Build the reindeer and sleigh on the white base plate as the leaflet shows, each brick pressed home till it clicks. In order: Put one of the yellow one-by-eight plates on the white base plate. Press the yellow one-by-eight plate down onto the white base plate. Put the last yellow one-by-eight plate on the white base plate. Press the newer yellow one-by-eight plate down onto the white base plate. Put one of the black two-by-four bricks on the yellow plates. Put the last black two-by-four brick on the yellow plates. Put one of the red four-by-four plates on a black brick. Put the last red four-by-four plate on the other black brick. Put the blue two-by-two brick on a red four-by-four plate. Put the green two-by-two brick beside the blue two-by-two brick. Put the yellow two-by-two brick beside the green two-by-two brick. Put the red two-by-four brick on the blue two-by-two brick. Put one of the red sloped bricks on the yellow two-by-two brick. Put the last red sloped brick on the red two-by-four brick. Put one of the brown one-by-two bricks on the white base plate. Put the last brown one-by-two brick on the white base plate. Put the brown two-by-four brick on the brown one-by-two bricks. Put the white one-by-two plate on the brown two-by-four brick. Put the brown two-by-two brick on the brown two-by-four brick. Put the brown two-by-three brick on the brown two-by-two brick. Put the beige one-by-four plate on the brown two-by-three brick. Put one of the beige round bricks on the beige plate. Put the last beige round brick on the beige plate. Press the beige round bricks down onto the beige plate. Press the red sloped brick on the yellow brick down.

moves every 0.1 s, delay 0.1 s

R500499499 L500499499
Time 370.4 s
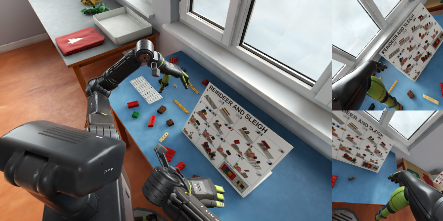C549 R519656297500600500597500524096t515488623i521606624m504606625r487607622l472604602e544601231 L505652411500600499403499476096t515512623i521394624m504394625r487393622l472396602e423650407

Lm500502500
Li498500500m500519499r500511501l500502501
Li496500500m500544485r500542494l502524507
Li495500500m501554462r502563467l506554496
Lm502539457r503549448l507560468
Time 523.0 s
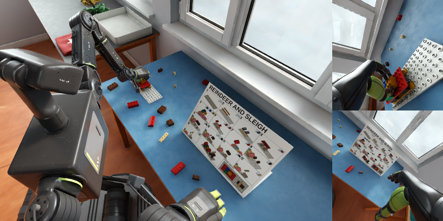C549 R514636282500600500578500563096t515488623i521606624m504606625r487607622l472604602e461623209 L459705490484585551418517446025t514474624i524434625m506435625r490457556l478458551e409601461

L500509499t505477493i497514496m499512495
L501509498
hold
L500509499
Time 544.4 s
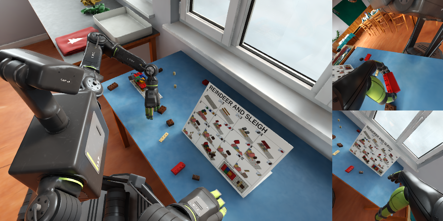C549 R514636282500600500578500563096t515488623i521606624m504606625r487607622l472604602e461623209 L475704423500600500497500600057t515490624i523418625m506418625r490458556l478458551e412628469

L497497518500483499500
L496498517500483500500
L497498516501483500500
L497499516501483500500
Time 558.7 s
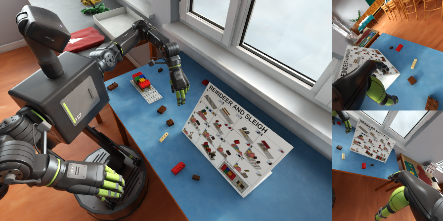C549 R452636300500600500599500515096t515488623i521606624m504606625r487607622l472604602e369623263 L510676421502600501466500594076t515498624i524407625m507408625r490460566l478461559e466639508

L500511465500515500500
L499512463500517500500
L499511464500517500500
L499511466500517500500
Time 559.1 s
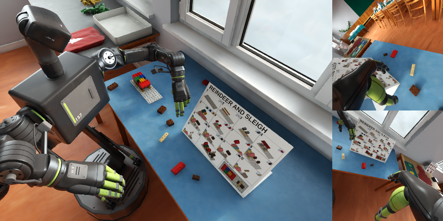C549 R452636300500600500599500515096t515488623i521606624m504606625r487607622l472604602e369623263 L510682407501600501487500599076t515498624i524407625m507408625r490460566l478461559e479661493

L499511467500517500500
L499511468500517500500
L500511469499517500500
L500510469499517500500
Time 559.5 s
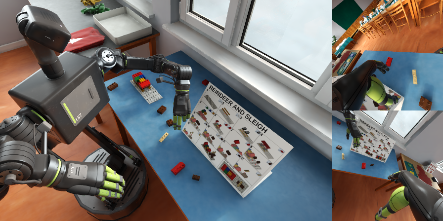C549 R452636300500600500599500515096t515488623i521606624m504606625r487607622l472604602e369623263 L510687392501600501513499599076t515498624i524407625m507408625r490460566l478461559e487669476

L499510468500517500500
L499511468500517500500
L499511468500516500500
L499511467500516500500
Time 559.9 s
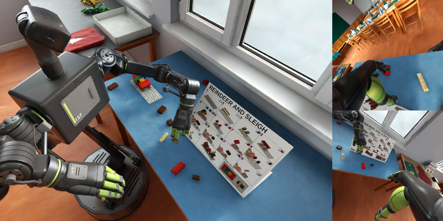C549 R452636300500600500599500515096t515488623i521606624m504606625r487607622l472604602e369623263 L510692377501600500538499592076t515498624i524407625m507408625r490460566l478461559e492672460

L499511466499517500500
L499511466499517500500
L500511467500515500500
L500512469500513500500
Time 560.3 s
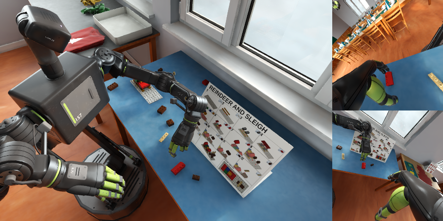C549 R452636300500600500599500515096t515488623i521606624m504606625r487607622l472604602e369623263 L510697362500600500560500580076t515498624i524407625m507408625r490460566l478461559e495672443

L499512474499511500500
L499511479499509500500
L500510487500505499500
L500510494
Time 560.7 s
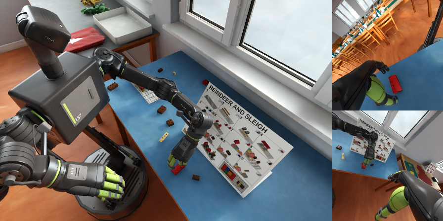C549 R452636299500600500599500515096t515488623i521606624m504606625r487607622l472604602e369623263 L510703350499600500573500568076t515498624i524407625m507408625r490460566l478461559e495669428

L500506499
L500502501499500500500
hold
hold
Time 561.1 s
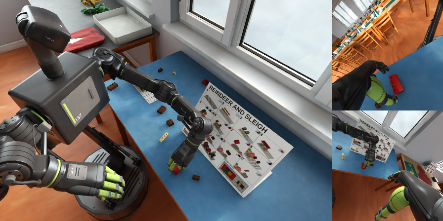C549 R452636300500600500599500515096t515488623i521606624m504606625r487607622l472604602e369623263 L510706348500600500574500567076t515498624i524407625m507408625r490460566l478461559e495670426

hold
hold
L499498502
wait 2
L500499502
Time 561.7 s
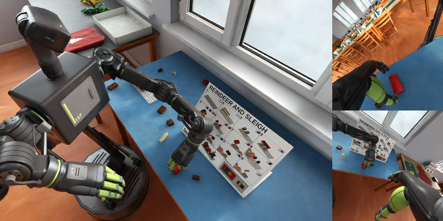C549 R452636300500600500599500515096t515488623i521606624m504606625r487607622l472604602e369623263 L510706348500600500574500567076t515498624i524407625m507408625r490460566l478461559e495670426

hold
hold
L498505500
L497512499
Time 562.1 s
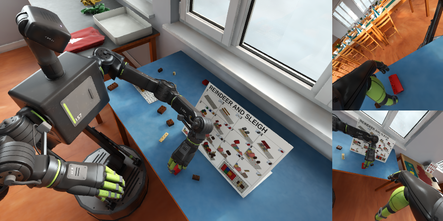C549 R452636300500600500599500515096t515488623i521606624m504606625r487607622l472604602e369623263 L510706349500600500574500567076t515498624i524407625m507408625r490460566l478461559e495670426

L497516499500501500500
L499516500
L499514500
L499509501t500494500i500505500m500505500
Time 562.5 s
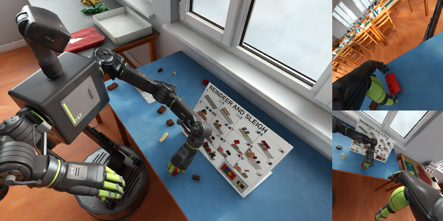C549 R452636299500600500599500515096t515488623i521606624m504606625r487607622l472604602e369623263 L510713348500600500575500566076t515498624i524407625m507408625r490460566l478461559e493672425

L499504501
L500501501t500494500i500505500m500505500
L500501501t500495500i500505500m500505500
Lt500495500i500505500m500505500
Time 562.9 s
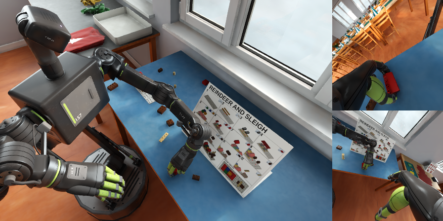C549 R452636300500600500599500515096t515488623i521606624m504606625r487607622l472604602e369623263 L509716348500600500575500566064t515492624i524413625m507413625r490460566l478461559e493673425

L499500501t499500500i500505500m500505500
Lt500493500i499503500m500503500
L500496501t501478498i499508500m500508499r500500498l501499498
L500491501t503465494i499514499m499513498r500500497
L500486501t503464492i499516498m499516496l501499497
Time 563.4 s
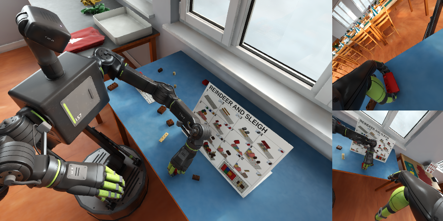C549 R452636300500600500599500515096t515488623i521606624m504606625r487607622l472604602e369623263 L509715348500600500575500566059t515489624i524416626m507416625r490460565l479461558e493673425

L500483501t502465492i498519498m499518496r500500497
L499483501m500519496r500500497l500500498
L499485501t502465492r500500497l500500498
L500491501r500500497l500500498
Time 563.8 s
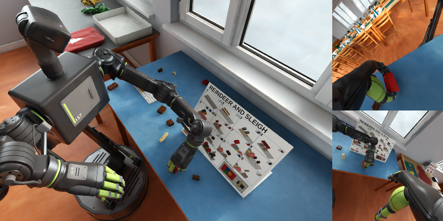C549 R452636300500600500599500515096t515488623i521606624m504606625r487607622l472604602e369623263 L509709348500600500575500566057t515488625i523416626m506416625r491460561l479460555e494671426

L500496501
Lr500499497l500499498
hold
L499498503
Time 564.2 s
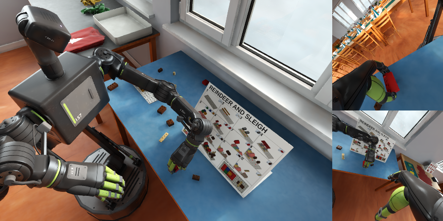C549 R452636300500600500599500515096t515488623i521606624m504606625r487607622l472604602e369623263 L509707348500600500575500566057t515488625i523416626m506416625r491459558l479459553e495670426

L497494508500499500500r499499499l500499498e499504506
L495489515500497500500
L493489525500493500500
L490491534500489500500r500498499
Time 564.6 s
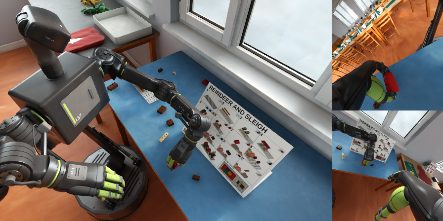C549 R452636299500600500599500515096t515488623i521606624m504606625r487607622l472604602e369623263 L508704352500600500573500569057t515488625i523416626m506416625r490458556l478458551e495671429

L487492541500486500500
L486493545500484500500
L486494546500483501500
L486494545500482501500
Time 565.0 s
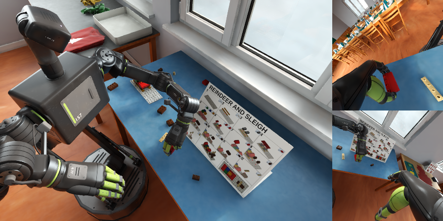C549 R452636300500600500599500516096t515488623i521606624m504606625r487607622l472604602e369623263 L503701370501600500556500583057t515488625i523416626m506416625r490457556l478458551e492676450

L486493543500482500500
L486494542500482500500
L487494541500483501500
L487494541500483501500
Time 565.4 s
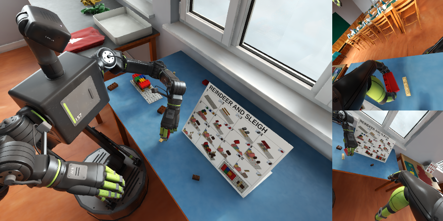C549 R452636300500600500599500515096t515488623i521606624m504606625r487607622l472604602e369623263 L497699388501600500531500595057t515488625i523416626m506416625r490457556l478458551e484675474

L487494541500482501500e472478550
L487495539500483500500e471468549
L489496533501486500500
L491496528501488500500
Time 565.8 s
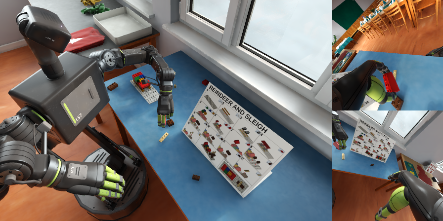C549 R452636300500600500599500515096t515488623i521606624m504606625r487607622l472604602e369624263 L492697406500600500505500600057t515488625i523416626m506416625r490457556l478458551e472664497

L492496525500489501500
L493495521500491501500
L495494517500493500500
L498494516500493500500
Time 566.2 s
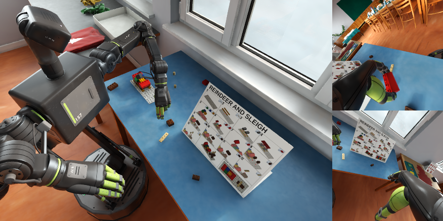C549 R452636300500600500599500515096t515488623i521606624m504606625r487607622l472604602e369624263 L488695416500600500490500599057t515488625i523416626m506416625r490457556l478458551e465635509

L500493517500492500500
L501493515500492500500
L505493506500493500500
L509493497500494500500e504492495
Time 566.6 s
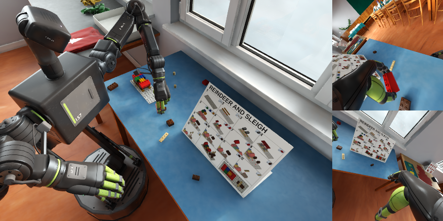C549 R452636300500600500599500515096t515488623i521606624m504606625r487607622l472604602e369624263 L488692422500600500478500598057t515488625i523416626m506416625r490457556l478458551e460609507

L511493494500494501500e509479486
L511493492500494501500e515448463
L510493490500494500500e516443453
L512492486501494499500e515453451
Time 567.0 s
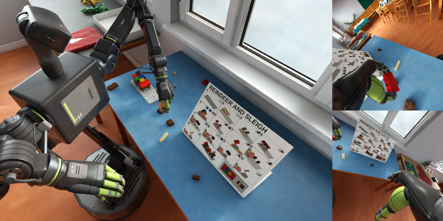C549 R452636300500600500599500515096t515488623i521606624m504606625r487607622l472604602e369624263 L493689420499600500469499595057t515488625i523416626m506416625r490457556l478458551e463597499

L516490482500491500500
L518489479500490500500
L517490481500491500500
L514493485499493500500
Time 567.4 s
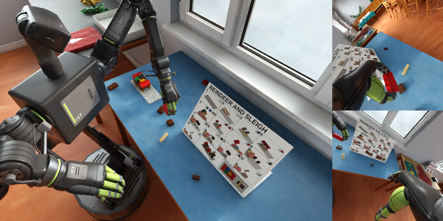C549 R452636300500600500599500515096t515488623i521606624m504606625r487607622l472604602e369623263 L500685412500600501457499590057t515488625i523416626m506416625r490457556l478458551e469578477

L510494490499495499500
L506496494
L502498497500499500500
L500499500
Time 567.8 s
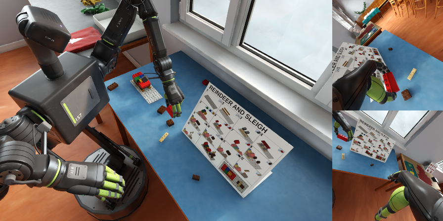C549 R452636300500600500599500515096t515488623i521606624m504606625r487607622l472604602e369623263 L504683407500600500452500588057t515488625i523416626m506416625r490457556l478458551e471574467

L500499501
hold
B499500502
B496500510
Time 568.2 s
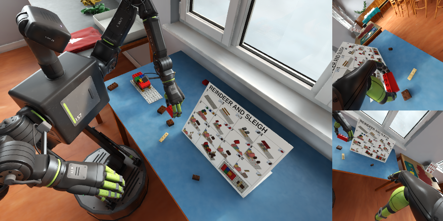C549 R452636300500600500599500516096t515488623i521606624m504606625r487607622l472604602e369623263 L504683407500600501451499587057t515488625i523416626m506416625r490457556l478458551e471574467

Lt501465492i500518498m499518496 B492500521
B488500533
B484500543
B480500553
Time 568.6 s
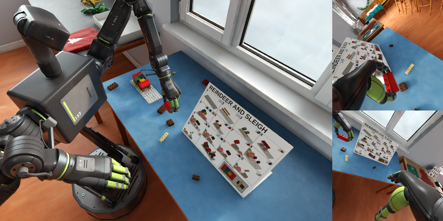C549 R456636306500600500597500523096t515488623i521606624m504606625r487607622l472604602e374624264 L500683417499600501445499584057t514488625i524416626m506416625r490457556l478458551e464574473

B477500561
B474500568
B472499573
B471499576
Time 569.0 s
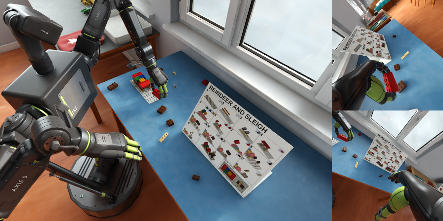C549 R462636324500600500591500541096t515488623i521606624m504606625r487607622l472604602e389623266 L484683442499600500430499572057t514488625i525416626m506416625r490457556l478458551e440574488

B471499578
B471499577
Lt503465492 B472499575
B473499570
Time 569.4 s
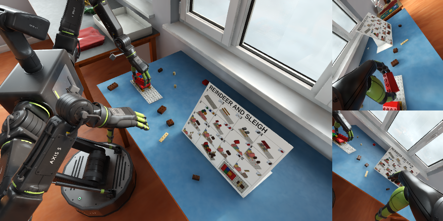C549 R464636347500600500579500561096t515488623i521606624m504606625r487607622l472604602e408623274 L459683466499600500415499553057t514488625i525416626m506416625r490457556l478458551e405575502

B475500564
B478500557
B482500548
B486500538
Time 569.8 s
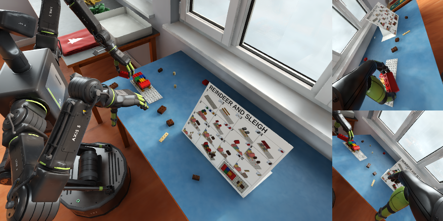C549 R462636365500600500566500575096t515488623i521606624m504606625r487607622l472604602e421623283 L434683481500600500407500537057t514488625i525416626m506416625r490457556l478458551e374575506

Lt504465492i498518498 B490500527
B494500516
hold
hold
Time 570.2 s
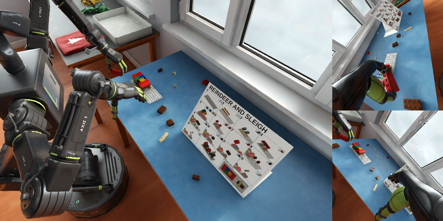C549 R461636372500600500561500579096t515488623i521606624m504606625r487607622l472604602e427623288 L425683486500600500405500530057t515488625i524416626m506416625r490457556l478458551e360575506

hold
hold
hold
hold
